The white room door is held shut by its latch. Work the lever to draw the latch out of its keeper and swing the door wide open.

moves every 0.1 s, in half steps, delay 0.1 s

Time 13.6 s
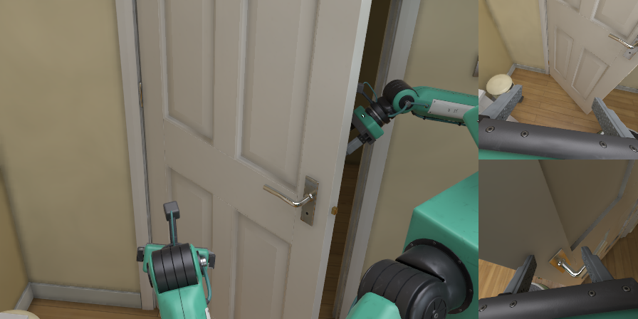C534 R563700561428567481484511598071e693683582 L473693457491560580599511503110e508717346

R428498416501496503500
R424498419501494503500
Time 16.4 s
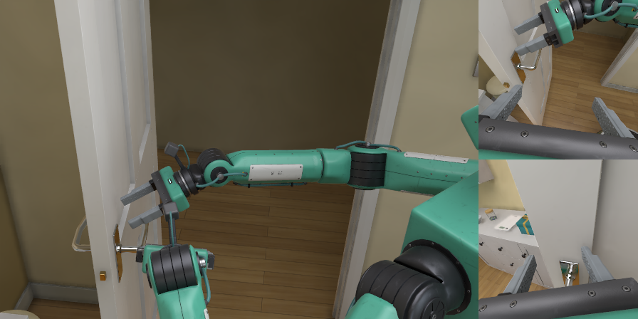C534 R441700493413537467464497593071e580689532 L472693457491560580599510503110e508717346

hold
hold
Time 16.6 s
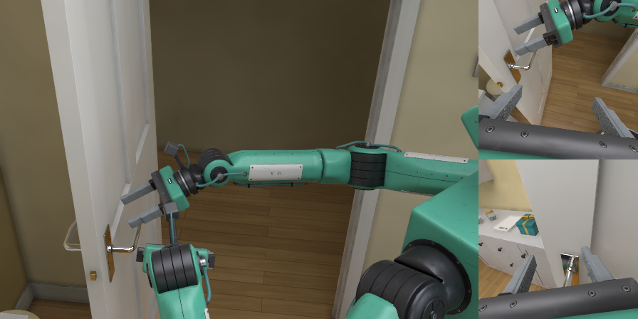C534 R441700494413537468464497593071e580689532 L473693457491560580599510503110e508717346

hold
R504496500
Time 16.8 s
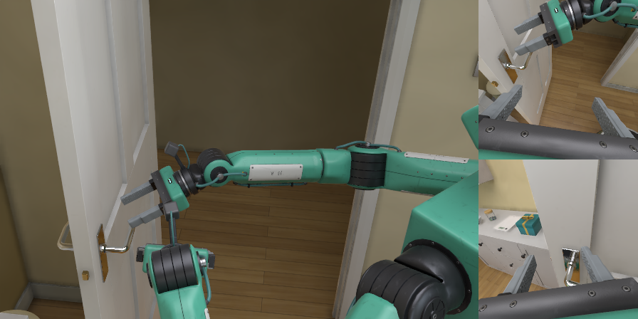C534 R441700494413537468464497593071e580689532 L473693457491560580599510503110e508717346

R504494500
hold
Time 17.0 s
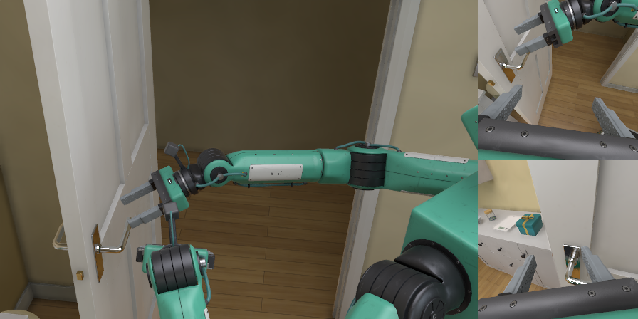C534 R441700494413537468464497593071e580689532 L472693457491560580599510503110e508717346

hold
hold
